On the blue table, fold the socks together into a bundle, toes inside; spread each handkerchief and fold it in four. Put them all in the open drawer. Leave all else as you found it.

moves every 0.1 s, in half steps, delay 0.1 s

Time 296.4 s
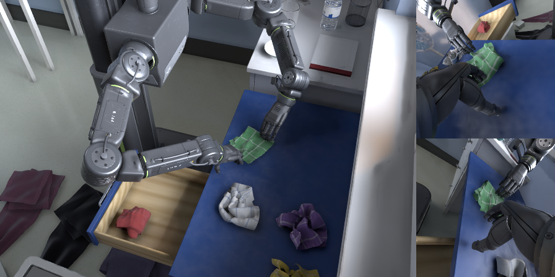C550 R508771452501600501574499567057t513505605i518574605m503575606r489574603l477576591e426706407 L548772490502600502568497573071t512503605i518419605m503419605r490419602l477420589e547707572

R518456528512498488500 Li499501500
R525462539514498485500
R533472546514500485500
R537484551514500485500
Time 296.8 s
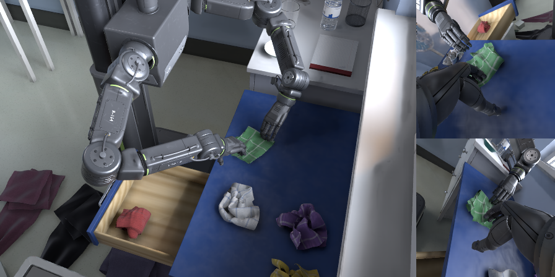C550 R511764457507599507573490568057t513505605i518574605m503575606r489574603l477576591e427705407 L548772490502600502568497573071t512503605i517419605m503419605r490419602l477420589e547707572

R540490553514500485500
R541492556513500487500
R540498553512500488500
R532518543 Li501500500m500498500
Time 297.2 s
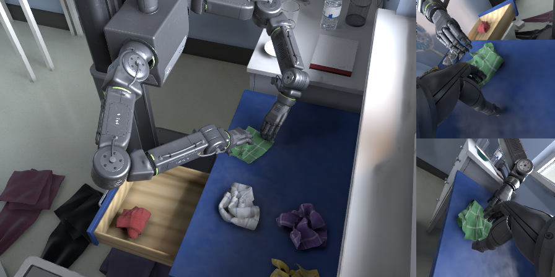C550 R518763465515598514572479566057t513505605i518574605m503575606r489574603l477576591e432709407 L548772490502600502568497573071t512503605i517419605m503419605r490419602l477420589e547707572

R522538530e535528505
R510546518e523524505 Le500494496
R505538508
R500524504 Li500501501m500499501
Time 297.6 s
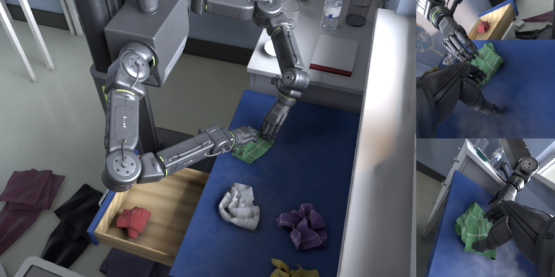C550 R522768470517597517571476566057t513505605i518574605m503575606r489574603l477576591e437714408 L548772490502600502568497573071t512503605i518419605m503419605r490419602l477420589e547707573

hold
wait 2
Li500501500
hold
hold
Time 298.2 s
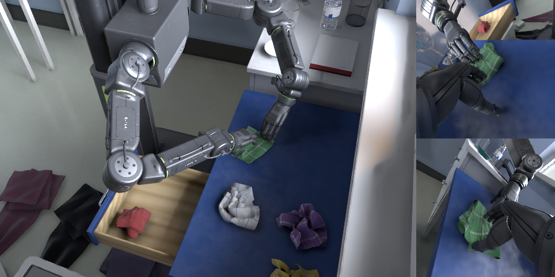C550 R522770470517597517571476566057t513505605i518574605m503575606r489574603l477576591e438716408 L548772490502600502568497573071t512503605i518419606m503419605r490419602l477420589e547706572

hold
R502498501
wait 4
Li500501499
R501500503 Lm499499501
R501502503
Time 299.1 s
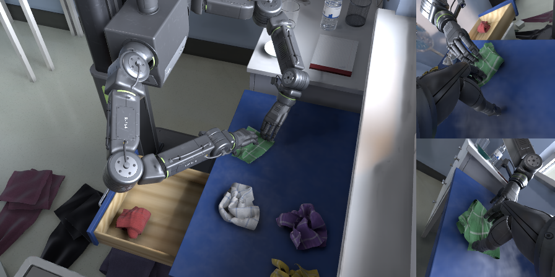C550 R522770470517597517571476566057t513505605i518574605m503575606r489574603l477576591e438716408 L548772490502600502568497573071t512503605i518420605m503419605r490419602l477420589e547706572

hold
R499502502 Lm500499501
Li499500501
R498502503
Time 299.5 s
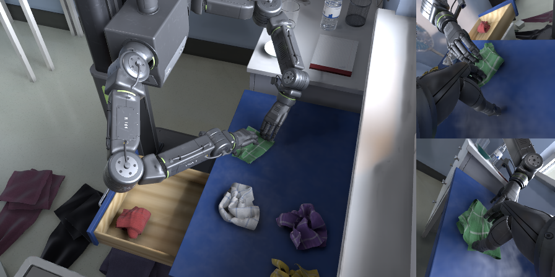C550 R522771470517597517571476566057t513505605i518574605m503575606r489574603l477576591e438716408 L548772490502600502568497573070t512503605i518419605m503419605r490419602l477420589e547706572

R495502509
R493502512
R491500515 Li501500500
R489500514
R489500514
